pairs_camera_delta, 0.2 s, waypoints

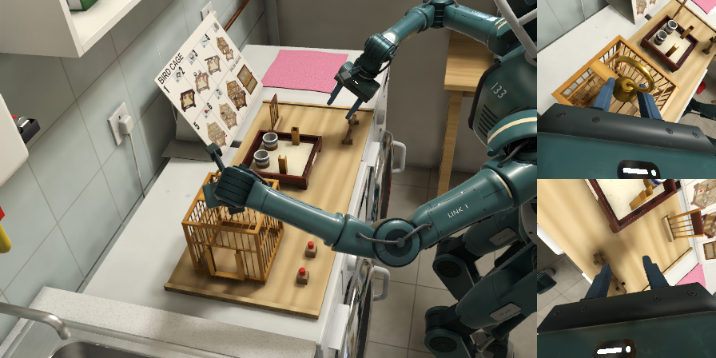R 201 -199 1556, -39 63 67, -76 -63 15, 54. L -82 33 1203, -10 9 99, 97 -23 12, 40. Base. Camera 1852, -9 -75 -65

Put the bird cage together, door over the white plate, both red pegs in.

R: position x=+31 y=+3 z=+14 rotation rx=+4.5 ry=-4.6 rz=-6.2 | L: position x=+0 y=+0 z=+0 | base forward=+0 left=+0 turn_left=+0.0
